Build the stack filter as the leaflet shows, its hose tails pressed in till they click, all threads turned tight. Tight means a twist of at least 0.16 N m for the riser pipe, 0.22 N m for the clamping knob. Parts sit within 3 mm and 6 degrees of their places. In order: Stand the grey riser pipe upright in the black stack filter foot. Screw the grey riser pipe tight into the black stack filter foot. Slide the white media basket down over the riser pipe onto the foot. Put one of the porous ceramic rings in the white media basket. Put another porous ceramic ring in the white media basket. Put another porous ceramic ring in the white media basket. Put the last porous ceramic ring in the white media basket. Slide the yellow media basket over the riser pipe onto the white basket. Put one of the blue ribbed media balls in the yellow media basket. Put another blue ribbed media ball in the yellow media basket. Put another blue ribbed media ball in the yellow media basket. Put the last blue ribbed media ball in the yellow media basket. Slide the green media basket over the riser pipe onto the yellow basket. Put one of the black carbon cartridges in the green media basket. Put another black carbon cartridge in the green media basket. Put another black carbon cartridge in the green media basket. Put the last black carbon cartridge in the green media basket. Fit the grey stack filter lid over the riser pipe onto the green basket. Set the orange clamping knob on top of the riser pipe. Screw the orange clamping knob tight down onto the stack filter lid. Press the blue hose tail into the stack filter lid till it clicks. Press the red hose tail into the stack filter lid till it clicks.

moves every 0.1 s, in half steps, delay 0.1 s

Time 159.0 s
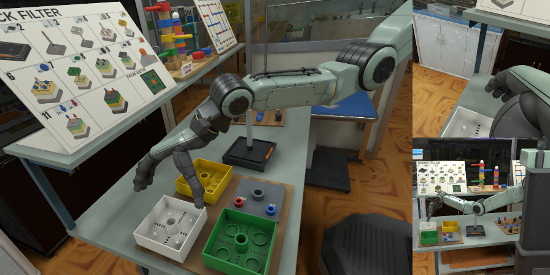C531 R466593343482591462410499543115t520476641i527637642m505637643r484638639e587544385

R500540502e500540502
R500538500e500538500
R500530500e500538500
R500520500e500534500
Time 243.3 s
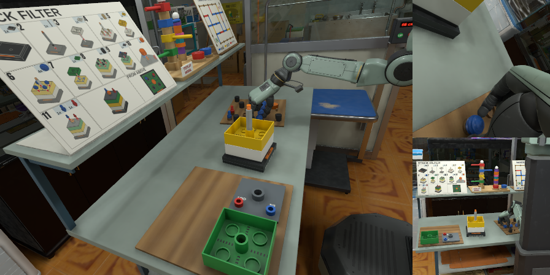C531 R546618483495596527402500482016t520532649i520582650m508553590r487548579e649563429

Rt500502499i500498499
Rt501506498i501494499m500500498r500500499
Rt501509497i501492498m500499496r500500496
hold
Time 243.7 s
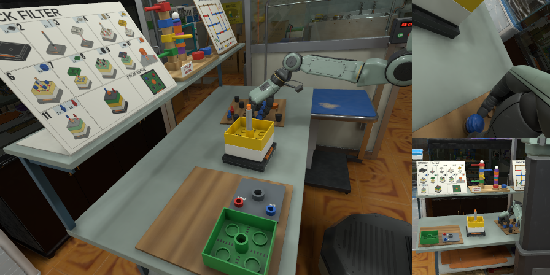C531 R546618483495596527402500482013t519534649i520580650m508553589r487548579e649563429

Ri501492498m500500496r500500496
Rm500500496r500500497
Rm500500496r500500497
R500498500m500500496r500501497
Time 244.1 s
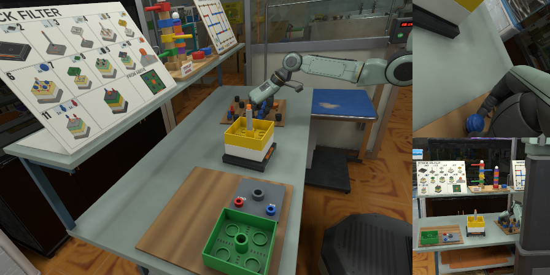C531 R546618483495596527402500482012t520535648i521579650m508552584r487548574e649563429

R500484498m500500496r500501497
R499466496
R496458480500498500500m500500496r500501497
R492454463
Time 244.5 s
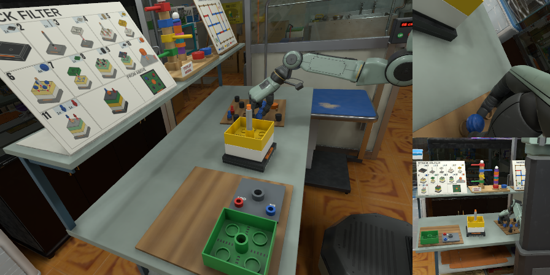C531 R546614483495596527402500482012t520535648i521579650m508552579r487549571e649563428

R487448446500498498500
R483442430m500502499r500501498
R482438424500498500500
R482438422
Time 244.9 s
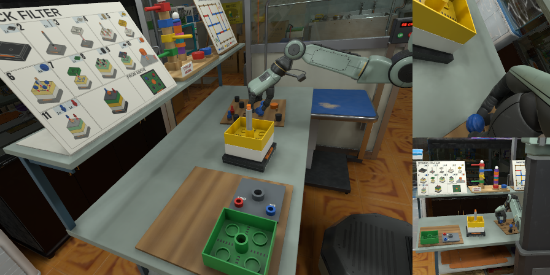C531 R543602472495596527402500481012t520535648i520579650m508553576r487550568e649563426

R482438424498498500500
R482438424498496498500
R482438424
R482438422500498500500
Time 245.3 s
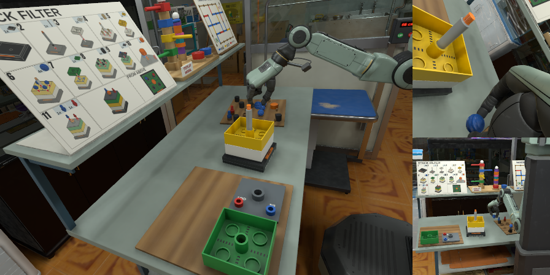C531 R539587453494596527402500479013t520535648i520579650m508554576r487551567e646563422

R482438422500498500500
R482438424
R480436424498498500500
R480438424498496500500
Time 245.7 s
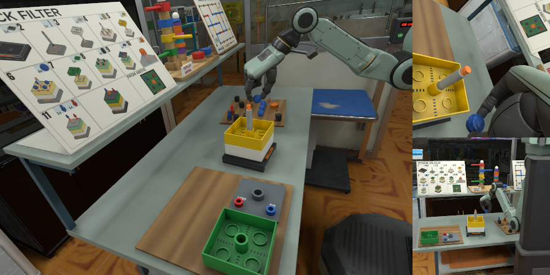C531 R535575438494596528402500478013t520535648i520579650m508554576r487551567e641561420

R482442424
R482448422500498498500
R483468430500498498500
R486494440
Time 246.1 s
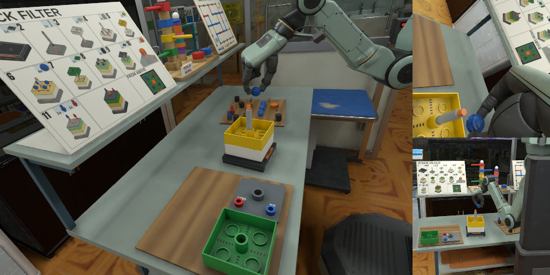C531 R531562421493596527403500476013t520535648i520579650m508554576r487551567e631558415

R489526455498498500500
R494550469
R498568482
R498574492
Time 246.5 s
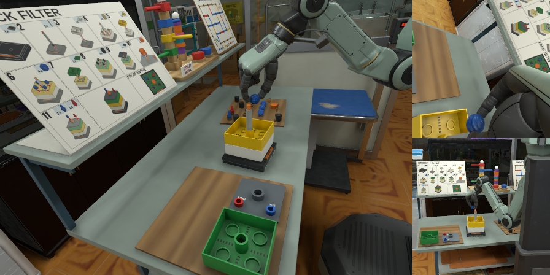C531 R528566410494596527403501475013t520535648i520579650m508554576r487551567e631558412

R500576498
R500576500
R500570502
R502562502
